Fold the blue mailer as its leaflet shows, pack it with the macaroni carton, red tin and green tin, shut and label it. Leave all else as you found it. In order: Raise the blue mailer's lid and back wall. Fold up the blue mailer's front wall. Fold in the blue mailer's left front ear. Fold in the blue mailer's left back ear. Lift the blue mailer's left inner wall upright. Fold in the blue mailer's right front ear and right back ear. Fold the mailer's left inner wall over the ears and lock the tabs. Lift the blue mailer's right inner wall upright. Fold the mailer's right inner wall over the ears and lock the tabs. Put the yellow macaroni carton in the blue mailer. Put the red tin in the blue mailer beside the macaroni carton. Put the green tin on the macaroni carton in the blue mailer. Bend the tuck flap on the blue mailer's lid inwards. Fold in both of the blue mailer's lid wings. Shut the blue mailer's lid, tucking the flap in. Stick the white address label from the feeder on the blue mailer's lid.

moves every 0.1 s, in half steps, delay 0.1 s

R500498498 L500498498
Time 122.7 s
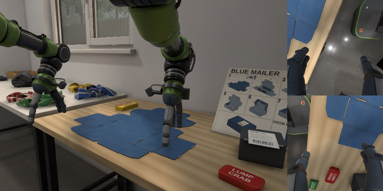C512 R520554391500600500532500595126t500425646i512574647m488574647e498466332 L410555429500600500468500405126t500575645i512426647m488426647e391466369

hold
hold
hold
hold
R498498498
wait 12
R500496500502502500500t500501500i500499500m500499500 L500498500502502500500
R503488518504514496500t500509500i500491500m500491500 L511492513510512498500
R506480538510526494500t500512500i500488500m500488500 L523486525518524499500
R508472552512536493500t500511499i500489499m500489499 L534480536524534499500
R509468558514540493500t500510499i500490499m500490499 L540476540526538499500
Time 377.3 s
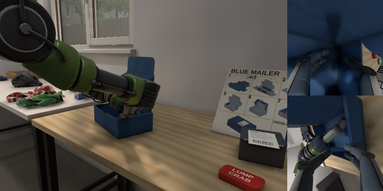C512 R479549441470566569527575440036t500481646i512534650m488535649e446489336 L492569456568572486545444430042t500531648i512479647m488465648e391488433

R498440460483492483500i500493499m500492500 L426432539533500533500t500471490i500515495m500539494
R496464446473490475500i500475498m500473499 L424430539534500536500t500462482i500523490m500550487
R497484440467488472500i500474498m500472498 L422432541534500536500t500502502i500494502m500503499
R497492438465488470500i500481498m500480498 L424434543534500536500t500515507m500494503
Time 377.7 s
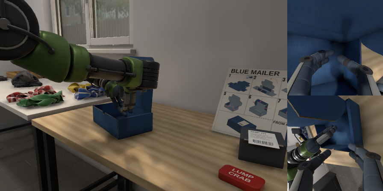C512 R479539435473573562534568435040t500481646i512538649m488539649e441488331 L481559462554584499552465422001t500507639i512493642m488485644e379490424

R499496436465488470500i500490498m500490498 L424438545534498536500
R499498436465488470500m500495499 L417446554530496535500
R497498436465488470500 L409454568526494535500
R497498436465488470500 L402466582519492533500
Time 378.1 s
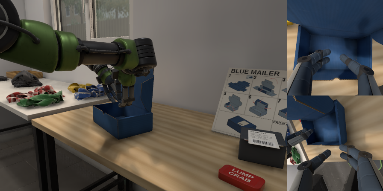C512 R479539425483588545549547426021t500481646i512519647m488519647e437486326 L467548470536592516557492418024t500521646i512480647m488479647e373490419

R497496436465488470500 L400476592515490531500
R497498436465488470500 L400484596511490529500
R497498438465488470500 L400486598509490526500
R497498438465486470500 L400488598509488526500
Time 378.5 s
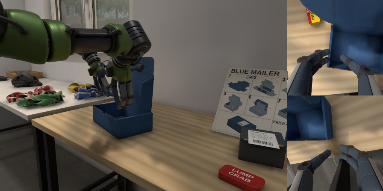C512 R479538414496597526560523423020t500481646i512518647m488518647e434485322 L451544485519595526561510421025t500522646i512479647m488479647e373490419

R497498436465486470500 L398488597509488526500
R497498436465488470500 L400488598509488526500
R497500436465488470500 L400486598509490526500
R497498436465488470500 L400486598509490526500
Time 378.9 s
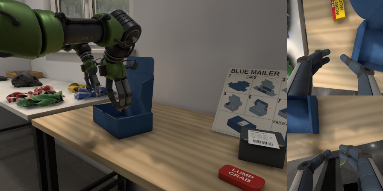C512 R479538404510599509567500425020t500481646i512518647m488518647e434483316 L436542499505595531563521425025t500522646i512479647m488479647e376490423

R497500436465488470500 L400488598509488526500
R497500436465488470500 L400488598509488524500
R497500438465488470500 L402488596509488524500
R496500452475492479500 L425490571507492518500
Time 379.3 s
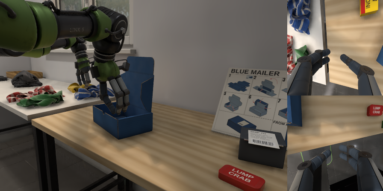C512 R479538392529595489569471434020t500481646i512518647m488518647e438481309 L416539518487593536564535431025t500522646i512479647m488479647e379489431

R497498472487494487500 L456494540503496512500
R499500488494498496500
hold
hold
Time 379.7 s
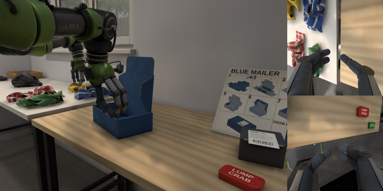C512 R479538386539590480568457441020t500481646i512518647m488518647e441480305 L407538527478590537563542435025t500522646i512479647m488479647e380488436

hold
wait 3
R498500496
hold
hold
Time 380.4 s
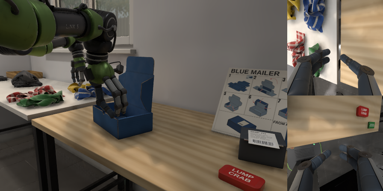C512 R479538386539590480568457441020t500481646i512518647m488518647e441480305 L407538527478590537563542435025t500522646i512479647m488479647e380488436

hold
hold
B498507494
B494520482
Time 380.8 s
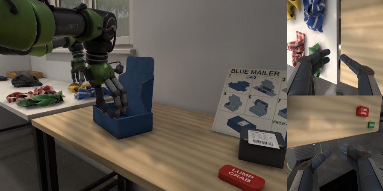C512 R479538386539590480568457441020t500481646i512518647m488518647e441480305 L407538527478590537563542435025t500522646i512479647m488479647e380488436

B490535468
B487546459
B485551456
B486547459
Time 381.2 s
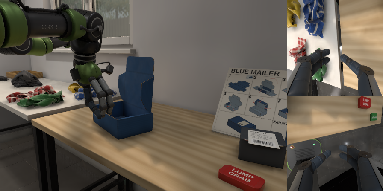C512 R468538385536590476563458435020t500481646i512518647m488518647e426480308 L408538533482590539556543429025t500522646i512479647m488479647e374488443

B489536468
B495519482
hold
hold
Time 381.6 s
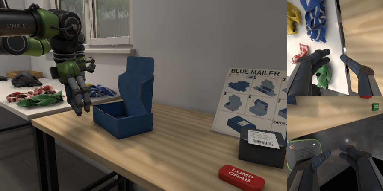C512 R455537388535590473557456430020t500481646i512518647m488518647e405480314 L407538539485590540551542425025t500522646i512479647m488479647e367488453

hold
hold
hold
hold
